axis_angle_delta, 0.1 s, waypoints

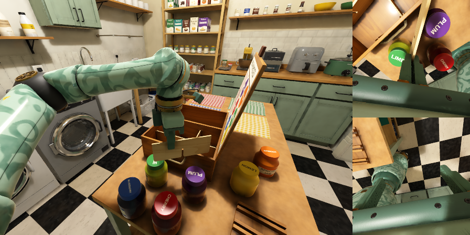R 349 -342 236, -5 0 -100, 0 -100 0, 110. L 466 182 183, 0 0 -100, -79 -61 0, 3. Base. Head 25 30. Camera 196 38 449, 79 37 -50, 42 -91 0

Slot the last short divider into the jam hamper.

right position: 0.0 0.0 0.0
left position: 4.3 2.6 -0.2; rotation: 0.03 -0.04 1.00 12.3; gripper: 0.0
base: 0.0 0.0 0.0
head: -0.4 0.0
